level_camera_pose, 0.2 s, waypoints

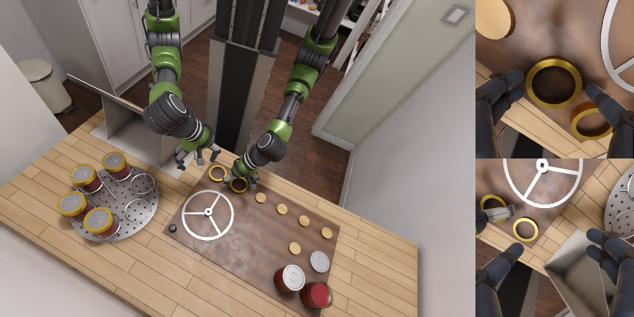R -35 609 376, 0 100 0, -96 0 -29, 78, tips 0 -48 145, 12 46 146, -12 47 146. L 122 766 390, 0 100 0, -96 0 -27, 77, tips 0 48 146, 12 -46 147, -12 -46 147. Base. Camera 800, 13 83 54, 99 -15 0
R491652344500600500404500471078t500500500i500500500m500500500 L531691347500600500404500473077t500500500i500500500m500500500 B500500500

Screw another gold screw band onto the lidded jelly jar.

Ri500501500 L530694347500600500404500473077
